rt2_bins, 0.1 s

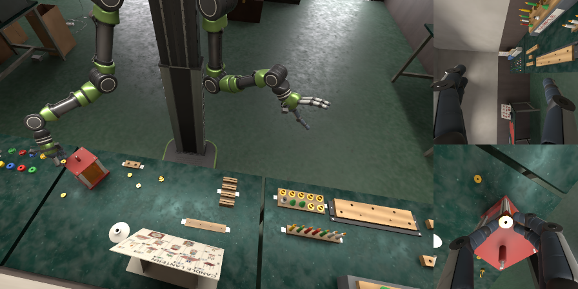R 504 -505 188, -1 -1 -100, -88 -48 1, 24, tips 0 -20 145, 12 21 146, -12 20 147. L 339 664 512, 49 86 -14, -8 -12 -99, 126, tips 0 75 145, 12 -74 147, -12 -74 147. Base. Camera 1005 312 1176, -58 -4 -81, -11 99 3

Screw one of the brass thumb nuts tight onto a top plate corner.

0 127 128 128 128 128 169 202 128 128 128 128 128 128 128 128 128 128 128 128 128 128 128 0 128 128 128 128 128 128 128 128 128 128 128 128
